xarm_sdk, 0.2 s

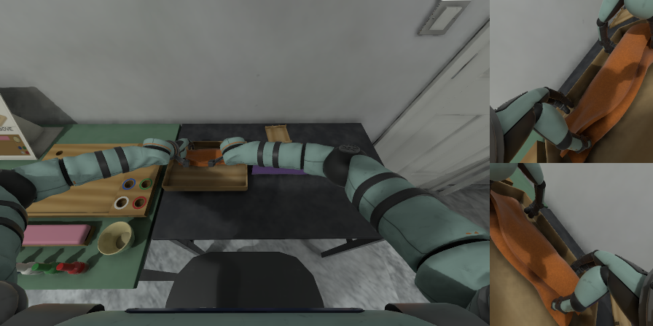R 553 64 811, 12 2 -99, 98 18 12, 53, tips 13 6 105, 18 73 106, 3 71 106. L 551 228 811, 12 -2 -99, -98 17 -12, 55, tips 13 -5 104, 18 -74 105, 3 -72 106. Base. Head 0 50. Camera 121 2 1384, 56 0 -83, 0 -100 0
right.set_servo_cartesian([552.8, 63.8, 810.7, 173.1, 0.0, 100.5])
right.set_gripper_position(562)
right.move_thumb(13.0, 6.2, 104.8)
right.move_index(17.6, 73.1, 105.9)
right.move_middle(3.2, 71.1, 105.6)
left.set_servo_cartesian([551.2, 228.3, 810.7, -173.0, -0.1, -99.7])
left.set_gripper_position(584)
left.move_thumb(12.8, -5.0, 104.3)
left.move_index(17.8, -74.1, 105.3)
left.move_middle(3.1, -71.7, 105.7)
base.move(0.0, 0.0, 0.0)
head.move(-0.1, 50.1)

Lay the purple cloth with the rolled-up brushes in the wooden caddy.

right.set_servo_cartesian([552.6, 64.0, 810.7, 173.1, 0.0, 100.5])
right.set_gripper_position(631)
right.move_thumb(13.0, 3.5, 104.4)
right.move_index(17.6, 75.0, 105.6)
right.move_middle(3.0, 75.5, 105.3)
left.set_servo_cartesian([551.2, 228.1, 810.8, -173.0, -0.1, -99.7])
left.set_gripper_position(638)
left.move_thumb(12.9, -2.6, 103.9)
left.move_index(17.8, -76.1, 105.0)
left.move_middle(3.2, -75.8, 105.4)
base.move(0.0, 0.1, 0.0)
